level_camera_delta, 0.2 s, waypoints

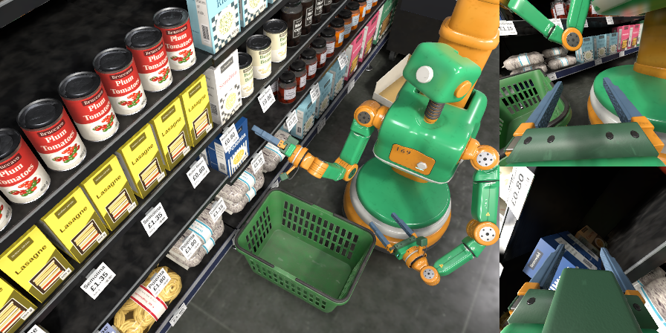R -17 958 920, -83 -25 50, 10 81 57, 71. L 405 1220 727, -42 7 91, 91 4 42, 80. Camera 1501, -3 78 63, 100 4 0

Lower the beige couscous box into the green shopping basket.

R491501519481499499500 L500500500500500500500
